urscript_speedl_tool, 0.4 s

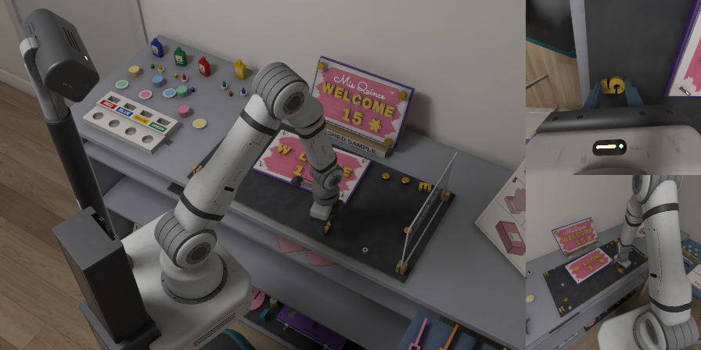R 107 1462 1115, 0 100 0, 41 0 91, 40. Base. Camera 1487, -3 74 67, 100 5 0

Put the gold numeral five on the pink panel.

speedl(in_tool([0.031, 0.044, -0.082, 0.00, 0.00, -0.72]), a=5)
rq_move(183)
set_base([0.000, 0.000, 0.000])
